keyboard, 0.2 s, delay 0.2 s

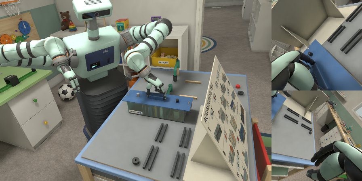R -309 403 711, 0 100 0, 54 0 -84, 17, tips 12 24 105, 20 54 105, 5 55 106. L 40 506 750, 0 100 0, -92 0 39, 46, tips 12 1 105, 12 -79 106, 6 -38 53. Base. Camera 1364, -6 52 85, 99 11 0

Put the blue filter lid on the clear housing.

L> d1 r2 w1 z7 thumb 0 4 0 index 0 -5 0
